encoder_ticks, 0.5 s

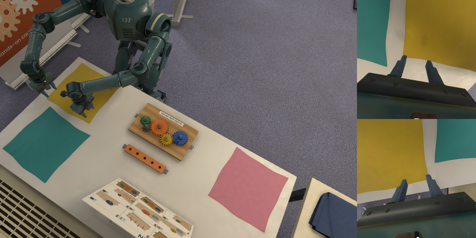R joints 92 18 -88 56 -89 93 -52, 599 -139 858, 0 1 -100, 100 -1 0, 49. L joints 95 17 -93 58 -84 91 -48, 588 112 859, -1 -1 -100, -100 -1 1, 51. Torso joints 260. Base. Camera 857 749 1955, -40 -17 -90, -50 86 6
3100,2256,1044,2684,1033,3109,1457,49,3129,2236,988,2710,1088,3083,1502,51,260,0,0,2048

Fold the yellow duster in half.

3081,2238,1038,2647,1025,3089,1438,49,3107,2209,981,2667,1078,3061,1486,51,260,0,0,2048
